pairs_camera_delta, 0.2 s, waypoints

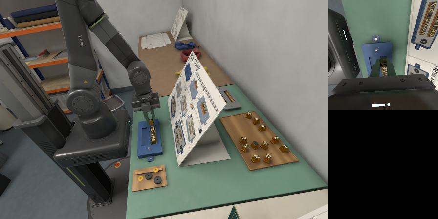R -61 44 721, 14 77 62, 98 -17 -1, 17. Base. Camera 541, -14 -77 -62

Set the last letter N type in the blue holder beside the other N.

position x=+1 y=+0 z=+0 rotation rx=+0.0 ry=+0.1 rz=+0.0 grip=-17 | base forward=+0 left=+0 turn_left=+0.0
